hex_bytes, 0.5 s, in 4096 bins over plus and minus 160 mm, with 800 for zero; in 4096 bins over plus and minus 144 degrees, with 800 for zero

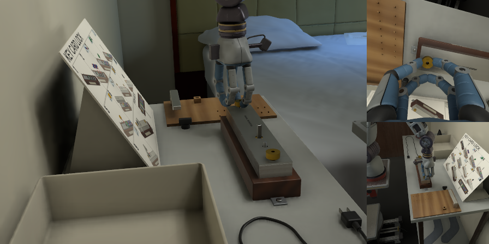R 96 324 965, 0 100 0, 31 0 -95, 16, tips 19 -16 145, 18 16 145, -18 4 141, -18 -5 141. Camera 1205, -2 36 93, 100 5 0

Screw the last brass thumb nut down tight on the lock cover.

8737347FD802801B77FD37FF7DD83780082C85380082C8528007D384F
